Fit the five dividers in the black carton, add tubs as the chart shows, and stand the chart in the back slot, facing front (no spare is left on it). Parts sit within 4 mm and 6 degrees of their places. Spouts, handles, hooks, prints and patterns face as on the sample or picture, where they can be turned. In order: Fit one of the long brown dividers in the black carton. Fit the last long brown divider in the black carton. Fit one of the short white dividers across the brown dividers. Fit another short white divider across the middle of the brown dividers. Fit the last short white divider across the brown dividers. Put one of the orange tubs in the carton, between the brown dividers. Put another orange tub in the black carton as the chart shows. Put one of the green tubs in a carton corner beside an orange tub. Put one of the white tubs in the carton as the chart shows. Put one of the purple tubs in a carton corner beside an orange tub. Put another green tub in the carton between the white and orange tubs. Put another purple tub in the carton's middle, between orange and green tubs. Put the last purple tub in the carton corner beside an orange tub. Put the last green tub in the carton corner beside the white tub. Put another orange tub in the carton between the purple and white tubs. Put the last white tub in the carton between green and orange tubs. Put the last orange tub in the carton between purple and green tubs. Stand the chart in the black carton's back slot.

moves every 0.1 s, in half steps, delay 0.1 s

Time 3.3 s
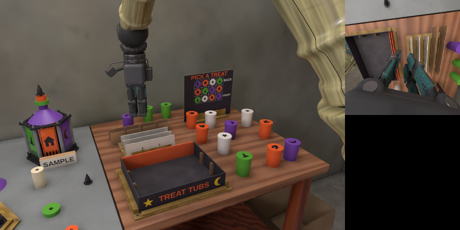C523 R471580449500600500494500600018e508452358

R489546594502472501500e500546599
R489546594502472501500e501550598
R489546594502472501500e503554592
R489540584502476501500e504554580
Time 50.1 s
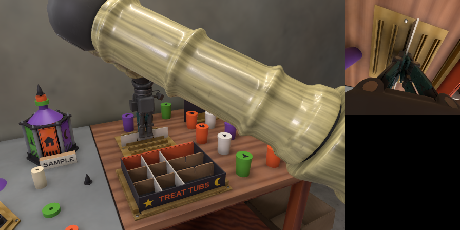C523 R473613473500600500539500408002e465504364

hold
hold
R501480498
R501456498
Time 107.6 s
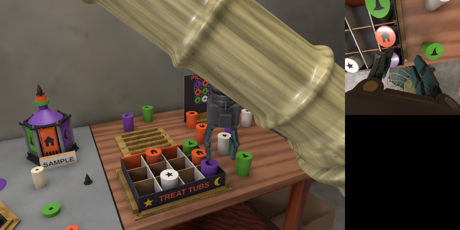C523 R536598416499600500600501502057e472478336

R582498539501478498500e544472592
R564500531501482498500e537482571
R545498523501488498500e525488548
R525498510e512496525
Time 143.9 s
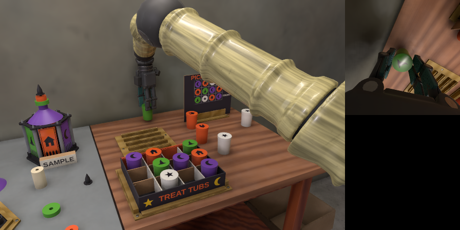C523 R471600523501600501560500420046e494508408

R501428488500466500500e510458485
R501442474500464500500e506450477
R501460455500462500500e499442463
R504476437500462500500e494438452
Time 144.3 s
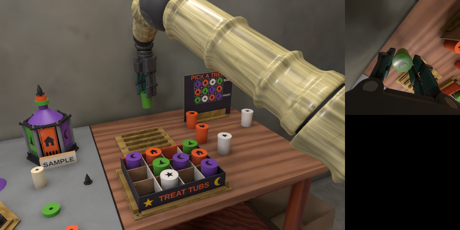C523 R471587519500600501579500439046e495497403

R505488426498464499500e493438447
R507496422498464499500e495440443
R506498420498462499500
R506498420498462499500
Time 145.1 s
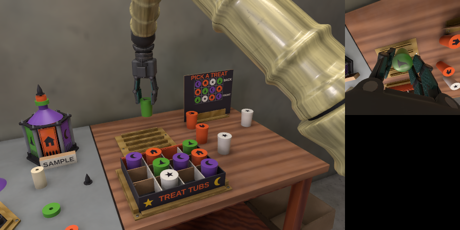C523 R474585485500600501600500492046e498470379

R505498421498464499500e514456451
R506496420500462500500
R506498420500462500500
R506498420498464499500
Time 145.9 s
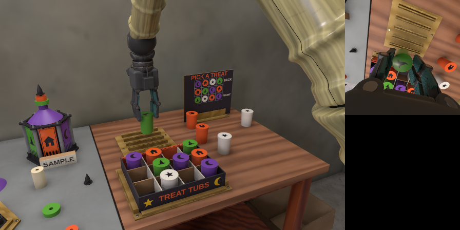C523 R477585450500600501588499548046e509451360

R505498421500462500500e529468461
R507498422498464499500
R508498421498464499500
R506498420498464499500
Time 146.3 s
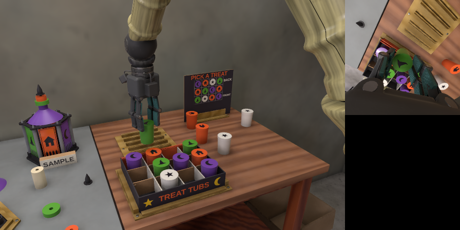C523 R478585433501600501571499570046e516444352

R508498421498462499500
R505498421497462501500
R505498421499464502500
R508500421500464500500
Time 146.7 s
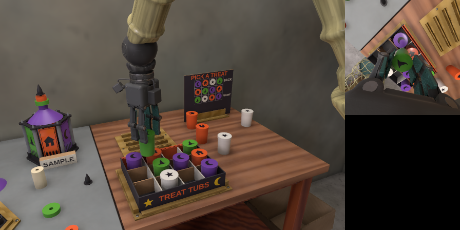C523 R479585415500600501548499588046e524438345

R506500420498464499500e529480469
R504500423498464499500e528482473
R504508433498464499500e526488486
R505518446497464501500e518494502
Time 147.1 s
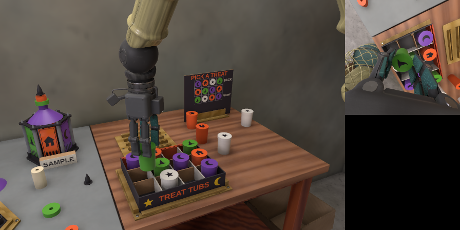C523 R481585398501600501521499598046e530435339

R504524469499472502500e506500516
R501524488500482500500e499504523
R501516496e496506517
Re498502506
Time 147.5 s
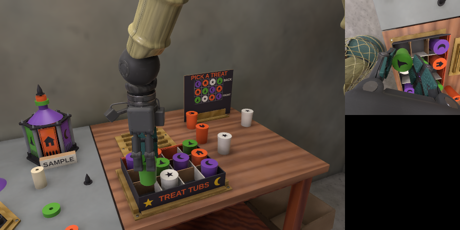C523 R481590392501600501503499600046e530435342

hold
hold
hold
hold
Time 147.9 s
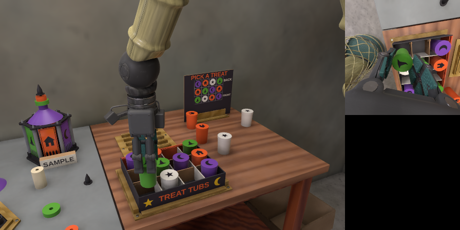C523 R481591392501600501503499600046e530435343

R500500500
hold
R499500502
R500500500500498500500
hold
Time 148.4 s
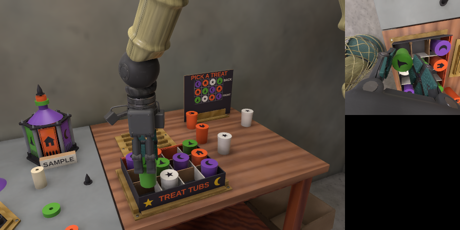C523 R481591392501600501503499600046e530435343

hold
R500518500
R499538502499500502500
R499546502
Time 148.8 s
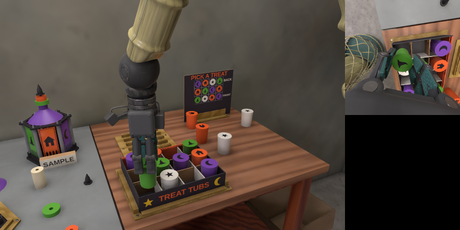C523 R481594392500600501502499600046e528437346

R500542500
R499534497
R499526497
R500520500
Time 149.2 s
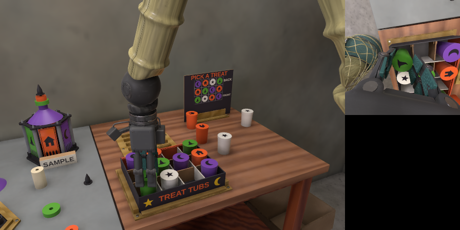C523 R481603392500600500502500600046e523440352

R502512501
R501504498
hold
hold
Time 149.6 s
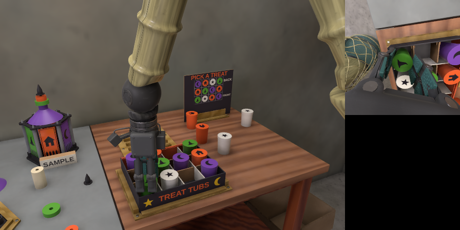C523 R481605392500600500502500600046e522441353

hold
R500502500
R500504500
hold
hold
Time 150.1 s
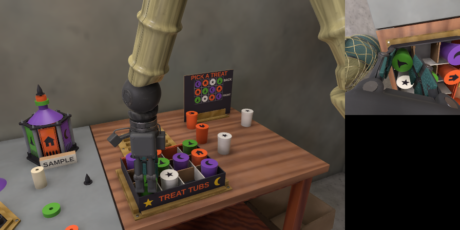C523 R481605392500600500502500600046e522441353

R500500500
hold
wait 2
R500500500500500500510
R500500500500500500508
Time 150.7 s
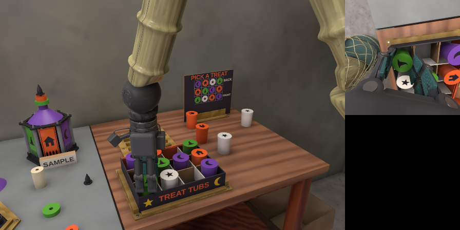C523 R481605392500600500502500600046e522441353

hold
hold
R500490500
R500466500
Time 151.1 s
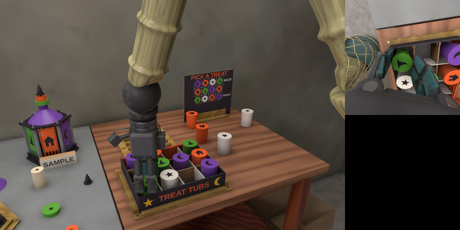C523 R481605392500600500502500600054e522441353

R505454506
R516470526500496500500
R528492551500494500500
R539502577498492499500
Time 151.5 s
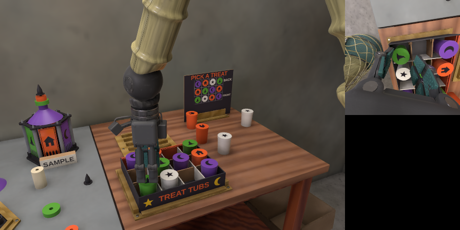C523 R484598396500600500500500600054e530438354

R549500591501488498503
R554498595501488498500
R552498594500490500500
R553500596502490501500e540512559
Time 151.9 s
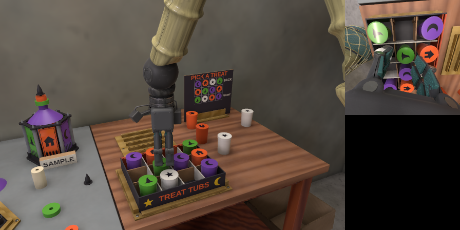C523 R494598416500600499493501600057e540440369

R555498598503488499500e537514552
R551496595501488498500
R551498595501488498500
R555500598503488499500
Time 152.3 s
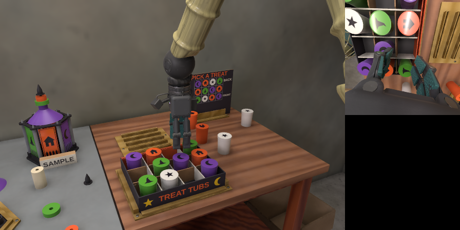C523 R506598438500600499484501599057e550444382

R555498598503490499500
R553496596501490498500
R548498593501488498500e519524540
R544500585502490501500e495520528
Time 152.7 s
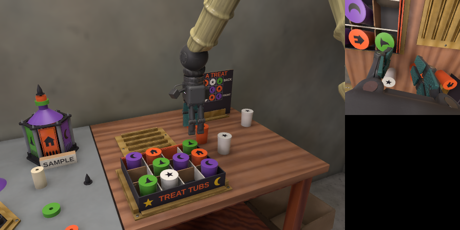C523 R518598460500600499476501597057e559450394

R538498569502492501500e485516519
R527496550503494499500
R517498528
R507498512
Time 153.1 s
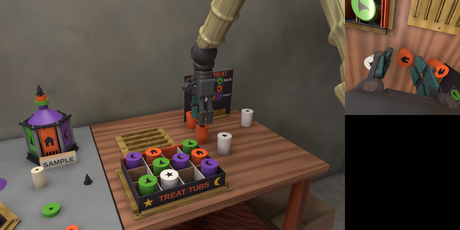C523 R526598474500600500470500595057e558453398

hold
hold
hold
hold
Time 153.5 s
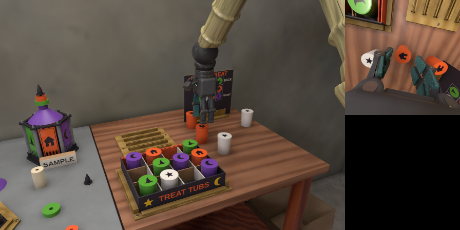C523 R526598474500600500470500595057e558453398

hold
hold
R499498497
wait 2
R498518499
R499536497
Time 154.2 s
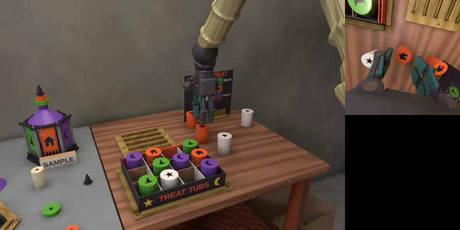C523 R526598474500600501470500595057e558453398

R501538498
R500528500500498500500
R501518498
R501508498
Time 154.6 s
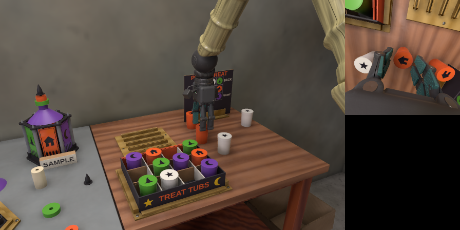C523 R526606474501600500469500595057e557457402

R500502500
hold
R498498499500500500484
hold
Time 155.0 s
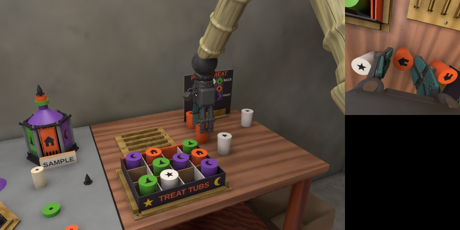C523 R526607474501600500469500595057e556457402

hold
R501500498
hold
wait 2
Re520502506
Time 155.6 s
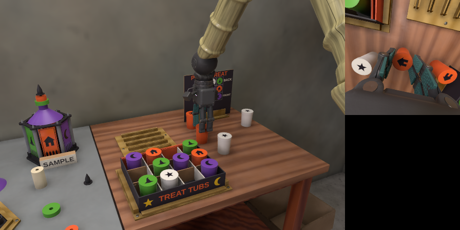C523 R526607474500600500469500595046e557457402

Re537504510
R501496498500502500500e537504510
R501478498500506500500
R498458499500512500500
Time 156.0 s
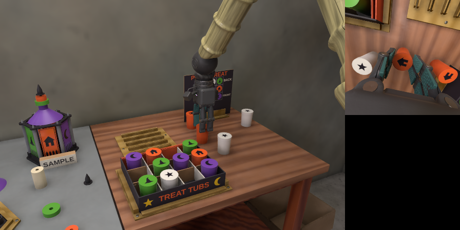C523 R526605474500600500471500596046e563457403

R497448498500524500500
R498448496500532500500
R499450497500536500500
R501456498500538500500
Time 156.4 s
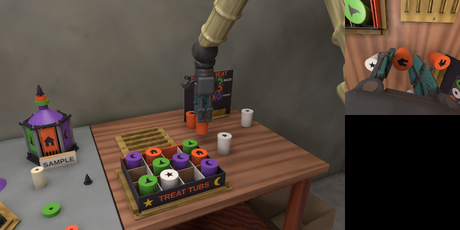C523 R526594474500600500493500600046e561451396

R499462497500538500500
R499464494500538500500
R496466488500538500500
R495472482500538500500
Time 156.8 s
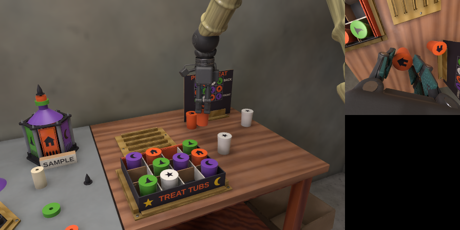C523 R526586473500600500523500597046e556447389

R495482475501536498500
R493488468501536498500
R490492464500538500500
R491496460498538499500
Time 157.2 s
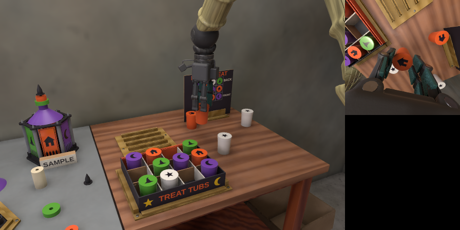C523 R524583467500600501550499587046e548444381

R492498458498538499500
R489500456500538500500
R489498456500536500500
R490498457500536500500
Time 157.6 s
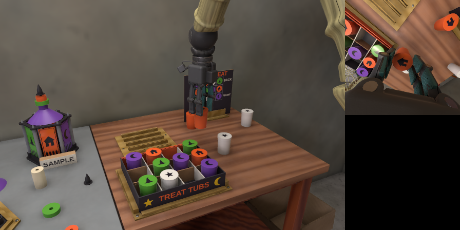C523 R522583457500600501573499569046e539442372

R492498458500538500500
R491498460500538500500
R490500457500536500500
R490500457500536500500e459500457
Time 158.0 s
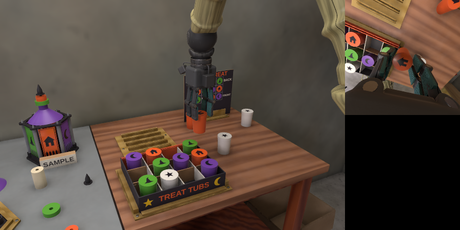C523 R520583448500600501589499545046e531441363

R489498459499538502500e460500456
R490498457499538502500e462502457
R492498458498538499500e463502455
R490500457498538499500e464504456
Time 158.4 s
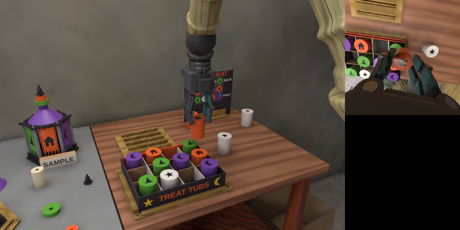C523 R518583439500600500599500517046e522441353

R489500459500536500500e464504454
R489498459500536500500
R490498457500538500500
R490500457500538500500
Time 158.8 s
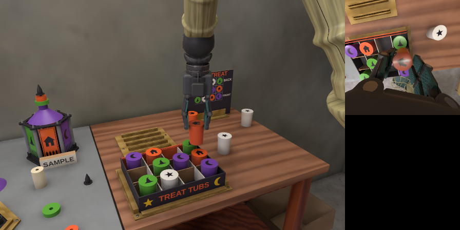C523 R515583430500600501599500488046e514442342

R490500457500538500500
R491498460500536500500
R492498458500536500500
R489498459499538502500
